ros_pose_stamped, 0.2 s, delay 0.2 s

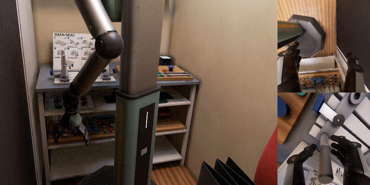R 509 -307 918, 0 -1 -100, -16 99 -1, 40, tips 0 -29 145, 23 27 146, 0 28 147, -23 27 146. L 75 251 671, 0 2 -100, 66 75 2, 126, tips 0 76 145, 23 -74 147, 0 -74 147, -23 -74 147. Base. Camera -772 791 1301, 60 -72 -35, -75 -65 6
right_pose: {position: {x: 0.5089, y: -0.3072, z: 0.9180}, orientation: {x: 0.082, y: -0.997, z: 0.004, w: 0.002}}
right_gripper: {position: 0.0396}
right_thumb: {thumb_x: 0.0000, thumb_y: -0.0294, thumb_z: 0.1447}
right_index: {index_x: 0.0230, index_y: 0.0273, index_z: 0.1464}
right_middle: {middle_x: 0.0000, middle_y: 0.0280, middle_z: 0.1466}
right_ring: {ring_x: -0.0230, ring_y: 0.0273, ring_z: 0.1465}
left_pose: {position: {x: 0.0747, y: 0.2508, z: 0.6711}, orientation: {x: -0.355, y: -0.935, z: -0.010, w: 0.006}}
left_gripper: {position: 0.1261}
left_thumb: {thumb_x: 0.0000, thumb_y: 0.0757, thumb_z: 0.1449}
left_index: {index_x: 0.0230, index_y: -0.0741, index_z: 0.1465}
left_middle: {middle_x: 0.0000, middle_y: -0.0741, middle_z: 0.1465}
left_ring: {ring_x: -0.0230, ring_y: -0.0741, ring_z: 0.1465}
base: {forward: 0.0000, left: 0.0000, turn_left: 0.000}

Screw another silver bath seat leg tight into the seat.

right_pose: {position: {x: 0.5120, y: -0.3054, z: 0.9177}, orientation: {x: 0.517, y: -0.856, z: 0.005, w: 0.004}}
right_gripper: {position: 0.0398}
right_thumb: {thumb_x: 0.0000, thumb_y: -0.0291, thumb_z: 0.1446}
right_index: {index_x: 0.0230, index_y: 0.0272, index_z: 0.1460}
right_middle: {middle_x: 0.0000, middle_y: 0.0278, middle_z: 0.1466}
right_ring: {ring_x: -0.0230, ring_y: 0.0272, ring_z: 0.1461}
left_pose: {position: {x: 0.0746, y: 0.2506, z: 0.6712}, orientation: {x: -0.355, y: -0.935, z: -0.010, w: 0.006}}
base: {forward: -0.0001, left: -0.0001, turn_left: 0.000}
